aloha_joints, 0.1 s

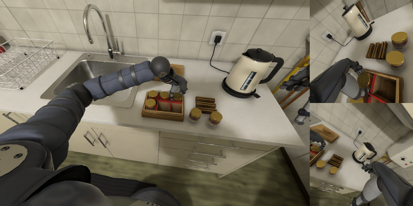R joints 99 60 -64 129 80 -99 65, 440 -220 292, 0 0 -100, 100 0 0, 96, tips 15 -12 123, 21 106 124, 4 106 125, -13 107 122, -28 104 102. L joints 61 34 -61 103 52 -73 27, 570 80 74, 0 1 -100, -84 54 1, 43, tips 15 -17 125, 24 -75 126, 6 -74 126, -10 -43 56, -22 -42 51. Torso joints 733. Camera 123 27 530, 61 23 -76, 35 -94 0
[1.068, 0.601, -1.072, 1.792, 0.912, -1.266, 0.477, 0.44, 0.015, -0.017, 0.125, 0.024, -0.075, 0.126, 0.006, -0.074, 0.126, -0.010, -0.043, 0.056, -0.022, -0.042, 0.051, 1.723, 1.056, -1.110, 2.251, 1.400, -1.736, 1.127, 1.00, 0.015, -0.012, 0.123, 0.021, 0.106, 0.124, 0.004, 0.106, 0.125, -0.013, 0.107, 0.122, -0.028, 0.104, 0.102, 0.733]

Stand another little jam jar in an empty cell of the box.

[1.080, 0.600, -1.066, 1.796, 0.922, -1.280, 0.478, 0.49, 0.015, -0.014, 0.125, 0.024, -0.078, 0.126, 0.006, -0.077, 0.126, -0.010, -0.042, 0.056, -0.022, -0.042, 0.051, 1.723, 1.056, -1.110, 2.251, 1.400, -1.736, 1.126, 1.00, 0.015, -0.012, 0.123, 0.021, 0.106, 0.124, 0.004, 0.106, 0.125, -0.013, 0.107, 0.122, -0.028, 0.104, 0.102, 0.733]
